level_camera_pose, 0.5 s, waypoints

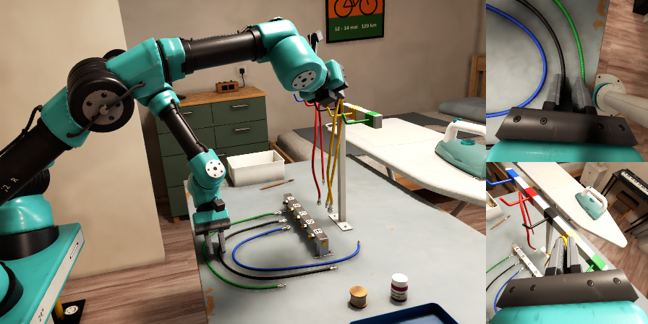R 205 159 906, 57 44 69, 82 -40 -42, 6. L -120 542 882, 14 79 -60, -97 0 -23, 22. Camera 1370, -3 33 94, 100 9 0
R551540476557544569582460458006 L470636471514579440403500477022

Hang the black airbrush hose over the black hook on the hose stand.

R554547477557545569582462458021 L470638470514579440403500477000
